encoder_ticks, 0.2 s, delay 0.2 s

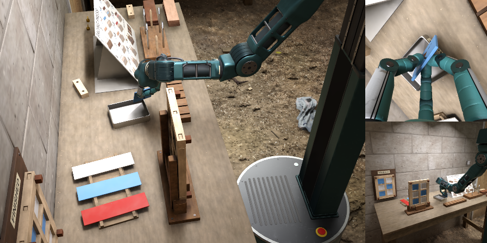R joints -7 32 66 -57 -76 -104, 631 -70 892, 21 -30 -93, -40 84 -36, 4, tips 0 -13 153, 8 5 152, -7 4 152. Torso joints 713. Base. Camera 589 1164 1926, -6 -72 -70, -100 9 -2
1968,2417,2798,1395,1187,865,4,0,-13,153,8,5,152,-7,4,152,713,0,0,2048

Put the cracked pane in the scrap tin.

1939,2374,2770,1256,1403,898,0,0,-4,149,5,0,149,-4,-1,150,713,0,0,2048
